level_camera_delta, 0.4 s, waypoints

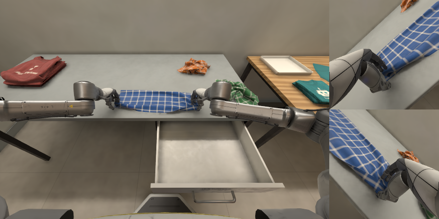R 187 539 507, -1 100 5, -28 -5 96, 40, tips 14 22 134, 25 78 135, 6 78 135, -12 79 131. L -300 540 514, 1 100 5, -17 5 -98, 40, tips 14 -22 134, 25 -79 136, 6 -79 135, -11 -79 131. Base. Head 0 49. Camera 1364, 0 75 66, 100 0 0

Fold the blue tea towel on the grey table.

R499445494500493500501t500500500i500500500m500500500r500500500 L500445499500500500499t500500500i500500499m500499500r500500500 B500500500 E500500
